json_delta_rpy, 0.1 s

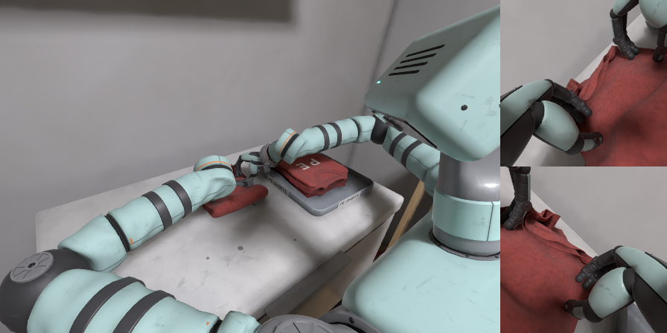R 610 -55 22, 19 16 -97, 97 13 21, 26, tips 12 20 104, 18 58 105, 4 58 105. L 587 71 22, 19 -16 -97, -97 14 -21, 25, tips 13 -21 104, 18 -58 105, 3 -59 105. Base. Camera 99 325 447, 67 -53 -51, -60 -80 5

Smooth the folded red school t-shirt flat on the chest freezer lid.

{"right": {"position": {"x": 1.2, "y": 0.2, "z": 0.0}, "rotation": {"roll": 0.0, "pitch": 0.6, "yaw": 0.0}, "grip": 0.49, "thumb": {"thumb_x": 0.0, "thumb_y": -1.9, "thumb_z": 0.1}, "index": {"index_x": 0.0, "index_y": 1.4, "index_z": 0.0}}, "left": {"position": {"x": 0.9, "y": -0.2, "z": 0.1}, "rotation": {"roll": -0.1, "pitch": 0.5, "yaw": 0.0}, "grip": 0.51, "thumb": {"thumb_x": 0.0, "thumb_y": 2.0, "thumb_z": -0.5}, "index": {"index_x": 0.0, "index_y": -1.0, "index_z": 0.0}, "middle": {"middle_x": 0.5, "middle_y": -2.0, "middle_z": -0.1}}}
